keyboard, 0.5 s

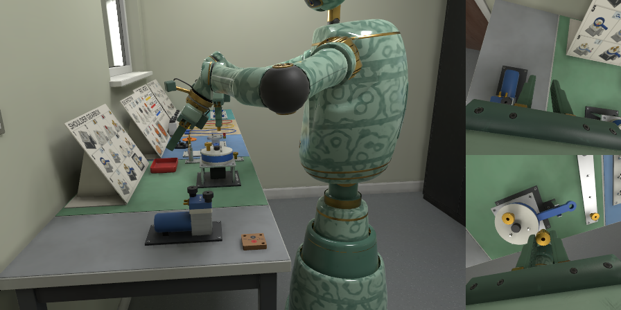R -59 248 1292, 0 100 2, 4 -2 100, 24. L -169 230 921, -57 82 -1, -2 0 100, 28. Base. Camera 1268, -1 28 96, 100 3 0

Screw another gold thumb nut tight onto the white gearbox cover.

R> d5 f35 s83 q24 x24
